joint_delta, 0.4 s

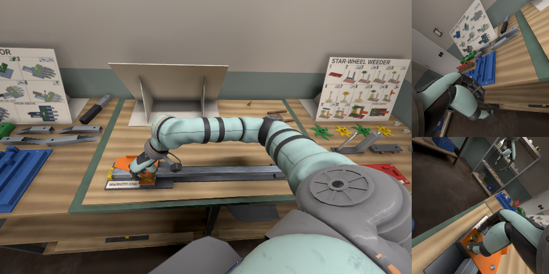R joints 53 45 -53 116 86 -74 20, 408 -44 69, 0 -1 -100, 30 95 -1, 18, tips 15 18 105, 12 60 105, 6 36 62. L joints 22 80 -15 134 79 -95 92, 420 327 146, 0 0 -100, -98 -18 0, 32, tips 13 -17 105, 18 -61 106, 3 -62 106. Torso joints 265. Base. Head -33 44. Camera 114 -45 550, 53 -40 -75, -55 -84 6

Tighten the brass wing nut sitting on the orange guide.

R498497498484520509452495t498503499i500497500m500500500 L501500499500500500500499t500500500i500501500m500501500 B500500500 E501500
